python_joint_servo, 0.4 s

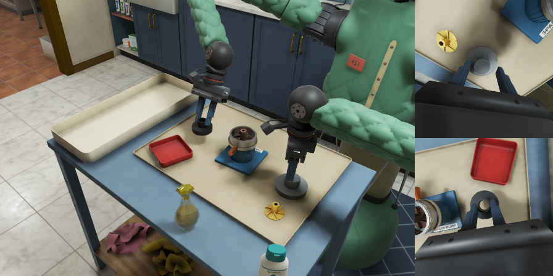R joints -50 124 45 131 -106 53 62, 665 -244 86, 43 13 -89, 27 -96 -1, 28. L joints 91 42 -88 123 -89 89 26, 619 81 78, 1 -4 -100, -82 -57 1, 58. Torso joints 467. Camera 1229 475 715, -50 -62 -61, -77 63 -1
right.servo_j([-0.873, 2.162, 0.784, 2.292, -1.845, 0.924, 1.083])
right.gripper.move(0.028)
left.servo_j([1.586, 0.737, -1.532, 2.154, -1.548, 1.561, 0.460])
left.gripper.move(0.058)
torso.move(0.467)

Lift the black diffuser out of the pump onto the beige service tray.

right.servo_j([-0.903, 2.191, 0.707, 2.286, -1.948, 0.856, 1.150])
right.gripper.move(0.024)
left.servo_j([1.501, 0.760, -1.467, 2.156, -1.606, 1.353, 0.253])
left.gripper.move(0.018)
